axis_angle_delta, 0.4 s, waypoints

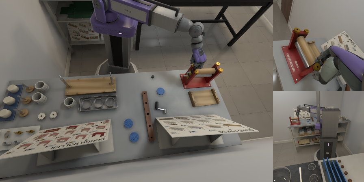R 342 663 1037, 0 -2 -100, 71 70 -1, 26, tips 14 25 121, 24 65 122, 6 67 122, -8 28 66, -17 31 57. Base. Camera 933 317 1705, -44 -1 -90, -16 98 7

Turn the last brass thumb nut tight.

position: -0.2 -0.1 0.1; rotation: 0.01 0.01 1.00 49.2; gripper: 2.8; thumb: 0.1 0.1 0.1; index: -0.1 0.4 0.1; middle: 0.0 0.2 0.1; ring: -0.1 0.3 1.1; little: -0.1 0.1 1.2
base: 0.0 0.0 0.0
